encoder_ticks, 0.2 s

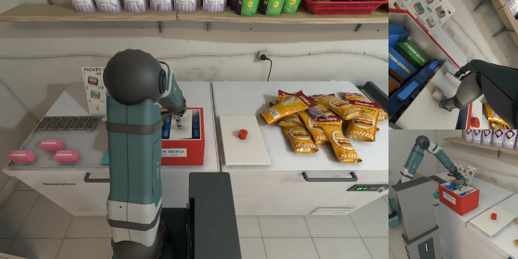R joints 97 26 116 2 -8, 8 -539 224, -8 1 -100, 0 -100 -1, 43, tips 15 7 125, 15 87 126, 6 45 63. Torso joints 755. Base. Head -90 48. Camera -60 94 865, 0 -67 -74, -100 0 0
3147,2340,3368,2066,1956,43,15,7,125,15,87,126,6,45,63,755,0,0,2048,1024,2595

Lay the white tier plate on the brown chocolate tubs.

3146,2351,3370,2051,1956,28,15,24,124,16,71,125,6,44,63,755,0,0,2048,1025,2595
